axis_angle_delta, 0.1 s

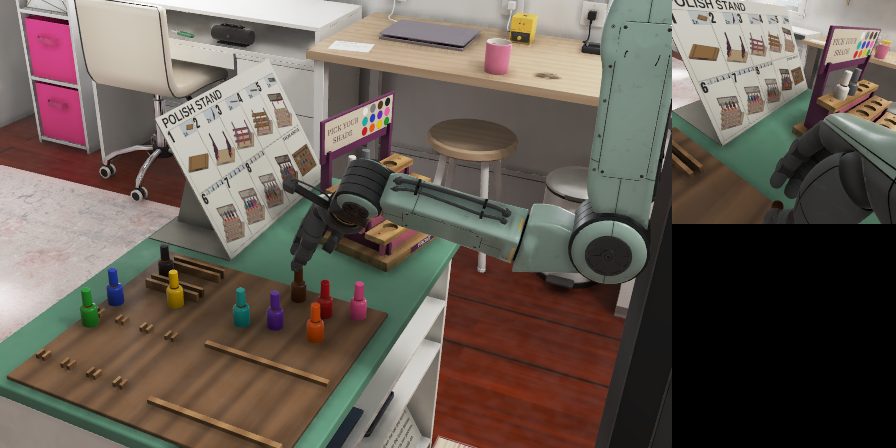R 455 -263 101, 43 -9 -90, -21 -98 0, 22, tips 20 36 149, 30 76 151, 8 77 150, -13 49 80. Base. Camera 480 900 803, -6 -87 -48, -100 6 2

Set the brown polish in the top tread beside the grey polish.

position: 0.0 -0.1 -1.6; thumb: 0.0 0.0 0.0; index: 0.0 -0.1 0.0; ring: 0.0 0.0 0.0
base: 0.0 0.0 0.0
